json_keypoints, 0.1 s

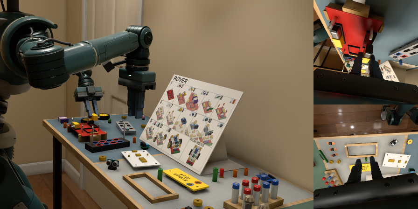R 278 -423 221, 0 0 -100, -19 98 0, 22. L 364 143 81, 1 -62 -78, 100 2 0, 17. Base. Camera -204 -1395 471, 48 85 -20, 87 -48 5
{"right": {"points": [277.7, -423.4, 340.7, 281.9, -443.8, 220.7, 274.0, -402.7, 220.7]}, "left": {"points": [362.5, 217.4, 175.1, 382.5, 143.2, 81.1, 345.3, 142.5, 81.1]}, "base": [0.0, 0.0, 0.000]}

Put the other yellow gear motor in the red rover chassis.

{"left": {"points": [373.9, 214.8, 161.4, 374.7, 143.7, 64.3, 354.8, 143.4, 66.3]}}
